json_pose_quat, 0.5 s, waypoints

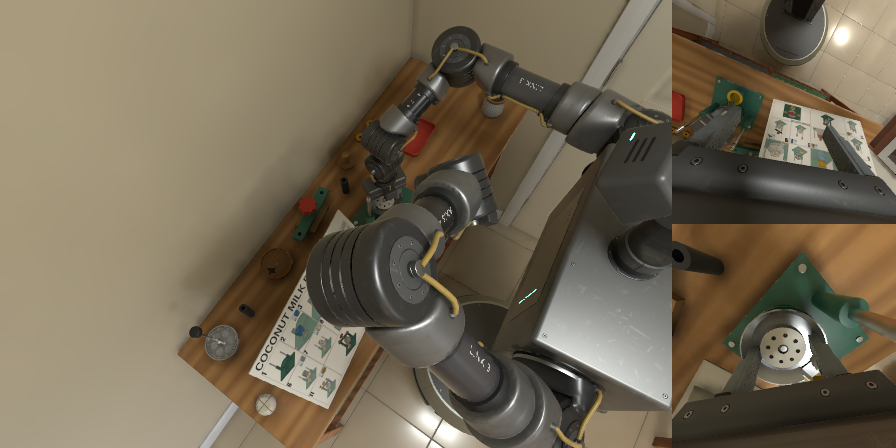R 520 -142 923, 0 0 -100, -59 -81 0, 64. L 325 25 1207, 0 0 -100, -10 100 0, 110. Base. Camera 256 344 1993, 30 -30 -91, -86 -50 -11
{"right": {"position": [0.520, -0.142, 0.923], "rotation": [0.001, 0.950, -0.311, 0.000], "gripper": 0.064}, "left": {"position": [0.325, 0.025, 1.207], "rotation": [0.000, 0.050, -0.999, 0.000], "gripper": 0.110}, "base": [0.000, 0.000, 0.000]}

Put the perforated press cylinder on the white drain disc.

{"right": {"position": [0.519, -0.144, 0.939], "rotation": [0.001, 0.949, -0.315, 0.000], "gripper": 0.061}, "left": {"position": [0.325, 0.025, 1.206]}}
